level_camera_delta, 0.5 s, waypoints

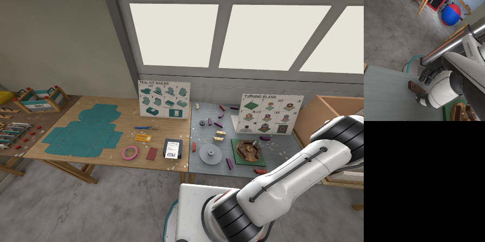R 681 736 263, -5 99 14, -47 11 -88, 33, tips 21 40 177, 33 93 178, 9 94 178, -14 57 94, -30 55 84. Base. Camera 799, 0 76 65, 100 0 0

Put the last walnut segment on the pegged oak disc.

R505540498500500499499t500500500i500500500m500499501r500500500l500501499 B500500500
